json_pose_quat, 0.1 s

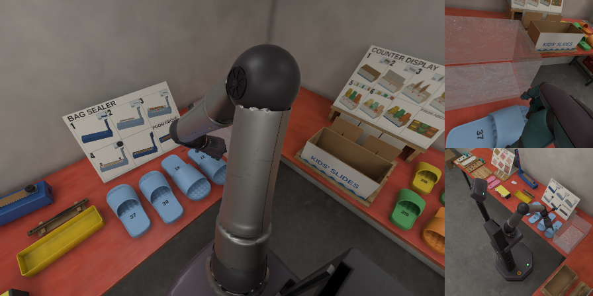R 424 -225 920, 39 -10 -92, -57 -81 -15, 68, tips 15 -10 123, 15 102 125, 7 43 74, -10 41 66, -22 40 59. Base. Head -42 48. Camera 0 100 1527, 50 -45 -74, -67 -74 0
{"arm": {"position": [0.424, -0.225, 0.920], "rotation": [0.013, -0.929, 0.309, -0.205], "gripper": 0.068, "thumb": [0.015, -0.010, 0.123], "index": [0.015, 0.102, 0.125], "middle": [0.007, 0.043, 0.074], "ring": [-0.010, 0.041, 0.066], "little": [-0.022, 0.040, 0.059]}, "base": [0.000, 0.000, 0.000], "head": [-0.732, 0.837]}

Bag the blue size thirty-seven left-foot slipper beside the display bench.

{"arm": {"position": [0.420, -0.228, 0.909], "rotation": [0.036, -0.846, 0.495, -0.195], "gripper": 0.067, "thumb": [0.015, -0.010, 0.124], "index": [0.015, 0.104, 0.125], "little": [-0.021, 0.040, 0.059]}}
